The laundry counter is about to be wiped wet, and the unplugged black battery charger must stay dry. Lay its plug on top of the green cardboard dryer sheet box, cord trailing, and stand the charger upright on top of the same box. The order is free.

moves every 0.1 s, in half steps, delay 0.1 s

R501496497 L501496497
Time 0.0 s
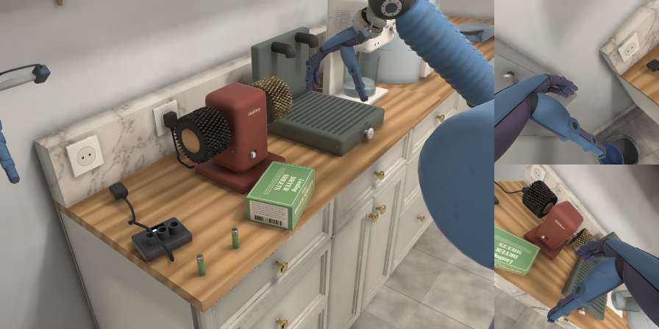C531 R548597490500600500425500566116t515473639i523611642m506611642r489611637e658624475 L388592414500600500575500434116t515527639i523389642m506389642r490388637e400602291

L506500498500504500500
L513506501500512500500
L525514503500522500500
L535520507502530499500
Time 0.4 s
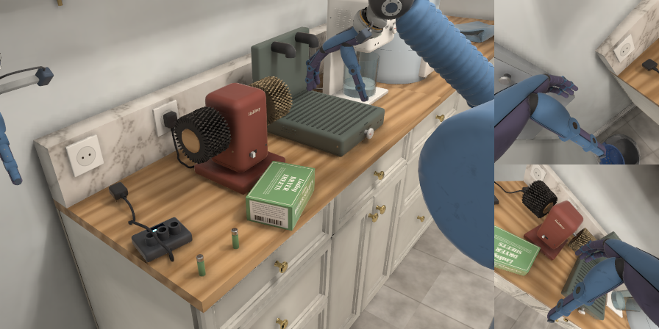C531 R548597490500600500425500566116t515473639i523611642m506611642r489611637e658624475 L391594415500600500569500428116t515527639i523389642m506389642r490388637e399603291

L541524509502534499500
L545526510500538500500
L545526510500538500500
L545524510500538500500
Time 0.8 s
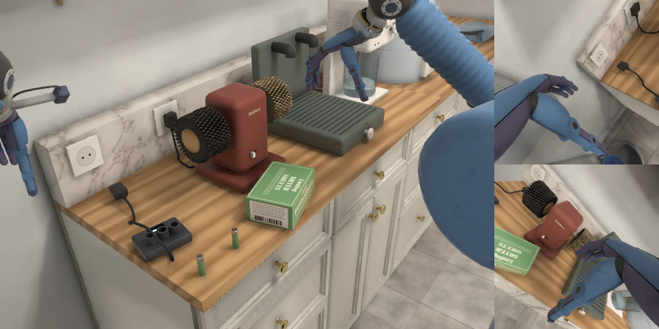C531 R548597490500600500425500566116t515473639i523611642m506611642r489611637e658624475 L400600417499600500548500412116t515527639i523389642m506389642r490388637e399610291

L545526510499538498500
L545526510501538497500e503528507
L546528511502538499500
L545526510500538500500
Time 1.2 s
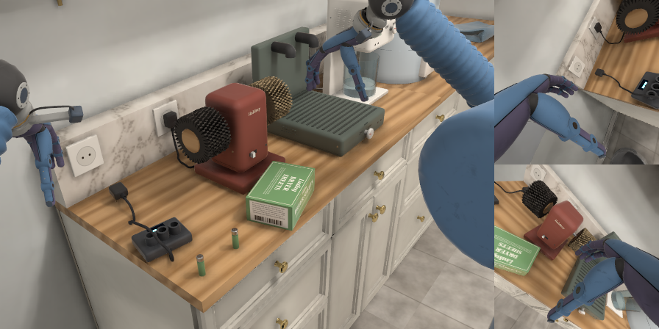C531 R548597490500600500425500566116t515473639i523611642m506611642r489611637e658624475 L411607421499600500518500402116t515527639i523389642m506389642r490388637e400615292

R500496496 L545526510499538498500
L546526511501538497500
L546526511502538499500
L545526510500538500500
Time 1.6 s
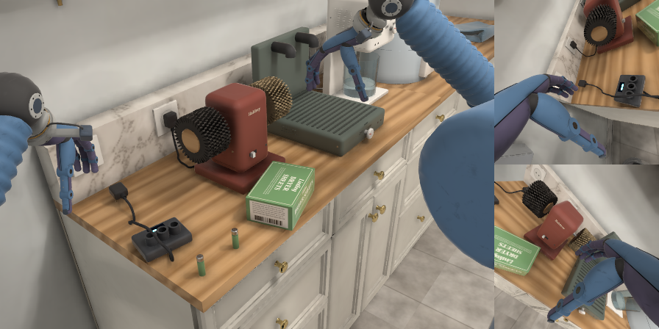C531 R548597490500600500425500566116t515473639i523611642m506611642r489611637e658624475 L419613423500600500493500400116t515527639i523389642m506389642r490388637e401621295

L545526510500538500500
L545526510500538500500
L545526510499538498500
L545524510499538498500
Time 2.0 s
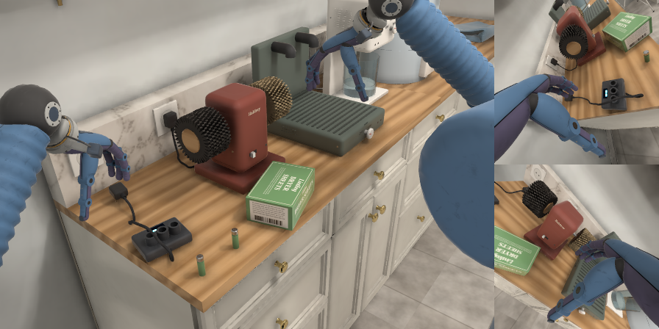C531 R548597490500600500425500566116t515473639i523611642m506611642r489611637e658624475 L429619426500600500465500406116t515527639i523389642m506389642r490388637e403626300

L546526511500538500500e513520531
L545528510500538500500
L545526510500538500500
L546526511499538498500
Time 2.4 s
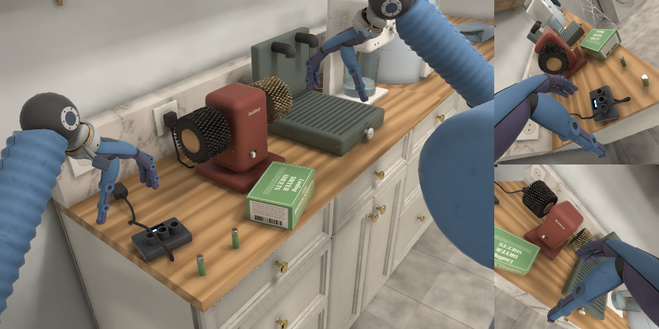C531 R548597490500600500425500566116t515473639i523611642m506611642r489611637e658624475 L438625429500600500441500420116t515527639i523389642m506389642r490388637e406631306

L543524510499538498500
L542524508502536499500
L535518505502528499500
L526512505500520500500
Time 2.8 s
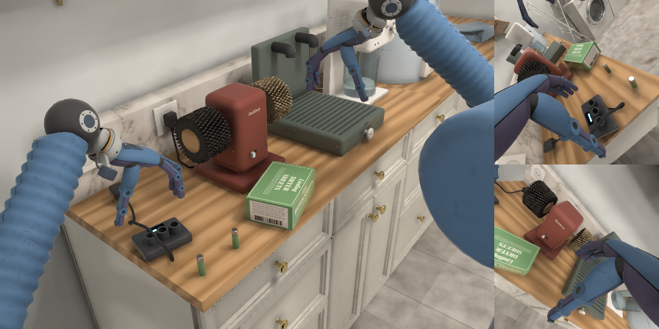C531 R548597490500600500425500566116t515473639i523611642m506611642r489611637e658624475 L447631431500600500422500437116t515527639i523389642m506389642r490388637e409635313

L513504501500512500500
hold
hold
hold
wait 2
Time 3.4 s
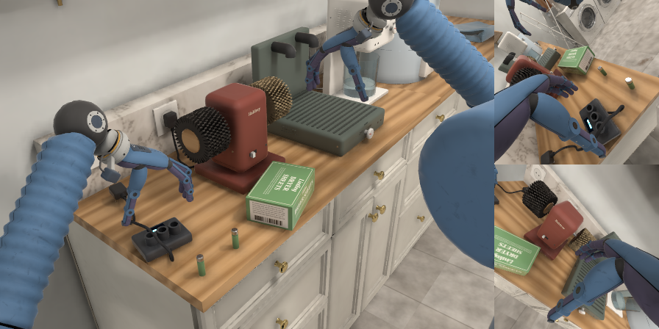C531 R548597490500600500425500566116t515473639i523611642m506611642r489611637e658624475 L449632432500600500419500441116t515527639i523389642m506389642r490388637e410635314

L500494496
hold
hold
hold
L499512498
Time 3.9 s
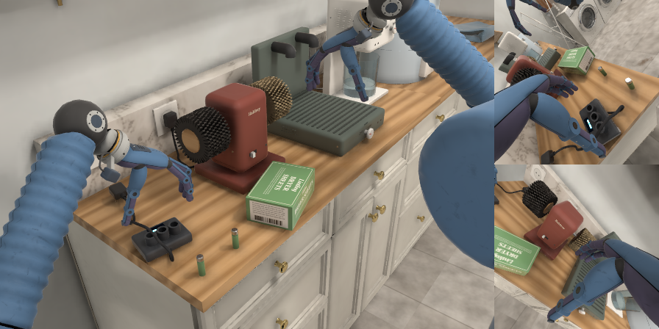C531 R548597490500600500425500566116t515473639i523611642m506611642r489611637e658624475 L449631432500600500419500441116t515527639i523389642m506389642r490388637e410635314

L500530500
L500546500
L500550500e505524496
L498550501
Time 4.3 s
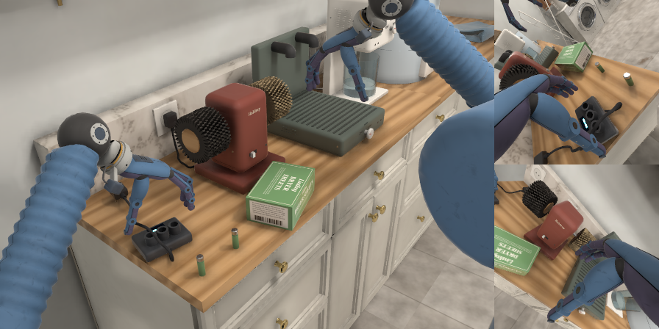C531 R548597490500600500425500566116t515473639i523611642m506611642r489611637e658624475 L449640432500600500419500441116t515527639i523389642m506389642r490388637e411640313

L500544500
L499542498
L499536498
L501532497
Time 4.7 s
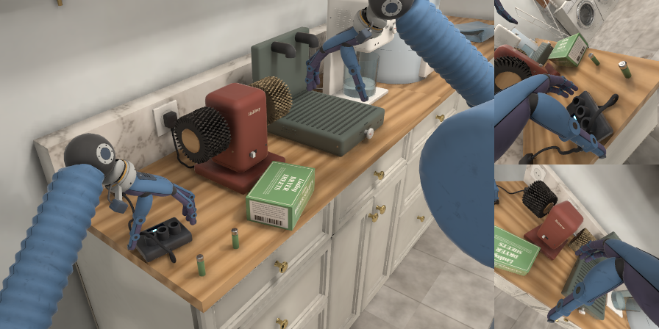C531 R548597490500600500425500566116t515473639i523611642m506611642r489611637e658624475 L448651433500600500419500441116t515528638i523389642m506389642r490388637e411645311

L501526497500502500500
L501512497
L501502497500500500500
Lt500498501
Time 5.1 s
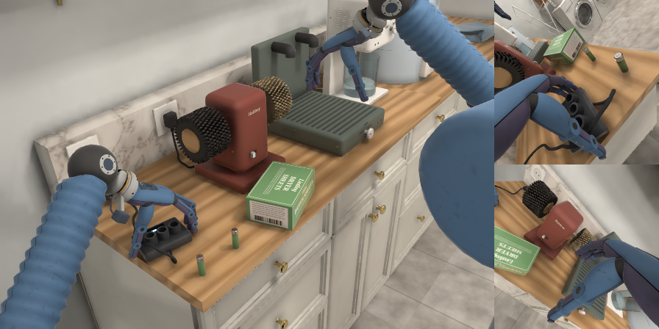C531 R548597490500600500425500566116t515473639i523611642m506611642r489611637e658624475 L448654432500600500419500442116t515528638i523389642m506389642r490388637e412647310

Lt500496502i500504500m500503500r500503500
Lt500493503i500507500m500507500r500507500
Lt501490503i500510500m500510500r500510500
Lt501488502i500510500m500511500r500511500
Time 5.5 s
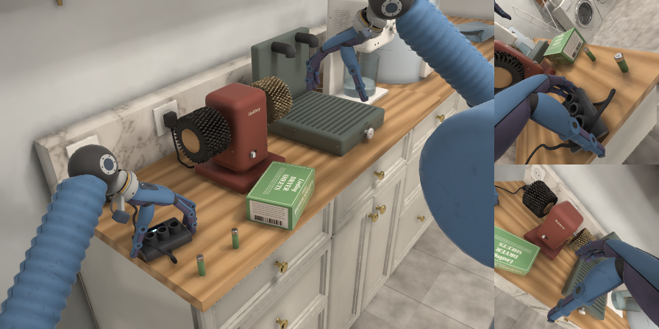C531 R548597490500600500425500566116t515473639i523611642m506611642r489611637e658624475 L449654432500600500419500442110t515522641i523396642m506396642r490397637e412647310

Li500499500m500499500r500510500
Lt500492502i500504501m500502500r500501500
Lt499482504i499512501m500507500r500503500
Lt499472505i499520501m500512500r500504501
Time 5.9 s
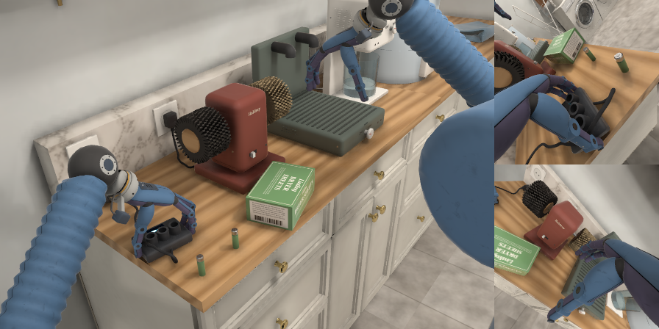C531 R548597490500600500425500566116t515473639i523611642m506611642r489611637e658624475 L448654432500600500419500442106t515518641i523397642m506397642r489398637e412647310

Lt500469504i499520501
Lm500511500
hold
Lr500504500
hold
R508494503 L501488497500498500500
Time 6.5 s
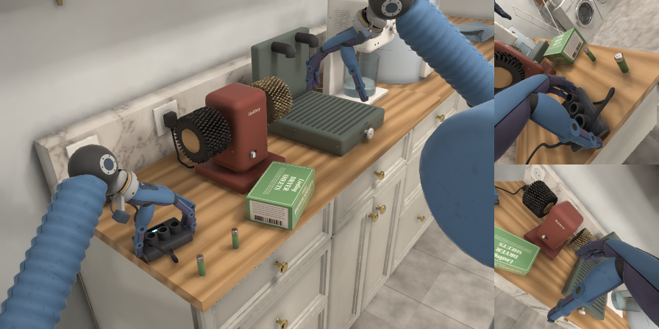C531 R548597490500600500425500566116t515473639i523611642m506611642r489611637e658624475 L448654432500600500419500442105t515516642i523396642m506396642r489396637e412647310

R523494514 L503468497500494500500
R545492529 L510438498502490499500
R562490541 L519410499502486499500
R566490544 L528410499500484500500e495454519
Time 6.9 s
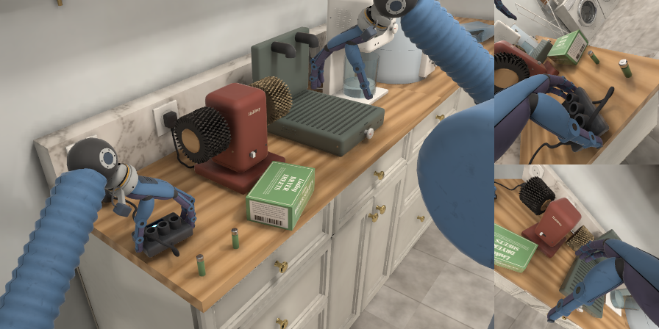C531 R554596495500600500425500566116t515473639i523611642m506611642r489611637e669620471 L450646433500600500422500437105t515516642i523395642m506395642r489396637e411642312

R561492542 L530434500500480500500
R552494537 L531456502500480500500
R541490531e538480476 L527470502500480500500
R537490528e493546503 L523478499503480501500
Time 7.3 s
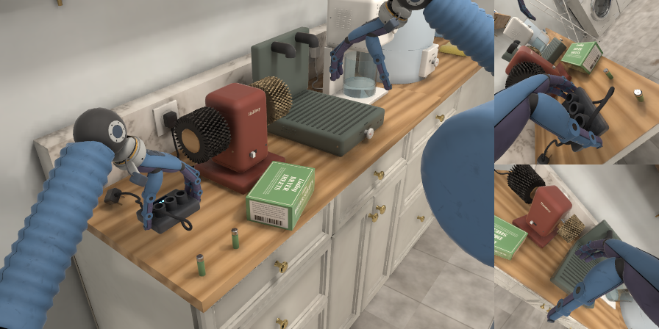C531 R567596504500600500425501566116t515473639i523611642m506611642r489612637e683611463 L456633433500600499431500427105t515515642i523395642m506395642r489395637e410636314

R537498528e477568512 L517488499502480499500
R539496527e488548503 L518488501500480500500
R540492523e490536502 L529486503500474500500
R534490519e494530500 L538482502503466501500
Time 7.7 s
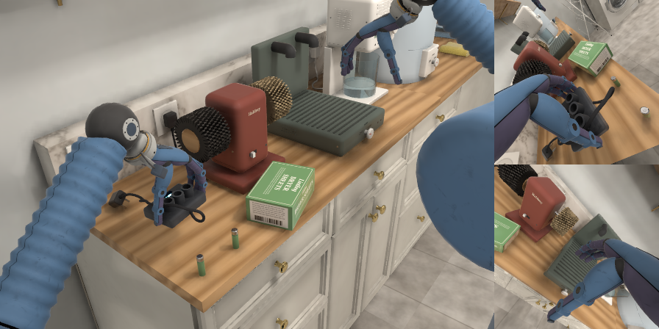C531 R574595511500600499425500566116t515473639i523611642m506611642r489612637e680622464 L460631434500600499444500417105t515515642i523395642m506395642r489395637e410633314

R519500509 L544492501500462500500
L547486504500462500500
L552492505500462500500
L552492507503462501500
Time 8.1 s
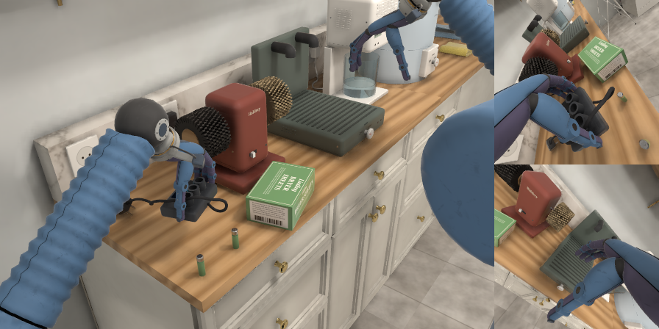C531 R578595513500600500425500566116t515473639i523611642m506611642r489612637e679624464 L471629436501600500472500404105t515515642i523395642m506395642r489395637e411631317

L553492508501462502500
L552492511500464500500
L552492515500462500500
L551494518500462500500
